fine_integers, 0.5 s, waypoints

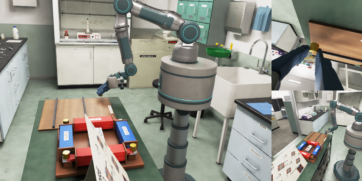R 538 99 938, 74 20 -64, -26 97 0, 25. Base. Camera 172 1477 1492, 9 -93 -35, -99 -12 6
53818,9917,93751,-2913,22568,1403,2464,0,0,0

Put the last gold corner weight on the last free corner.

43201,25835,97102,-2100,22620,939,0,0,1,0
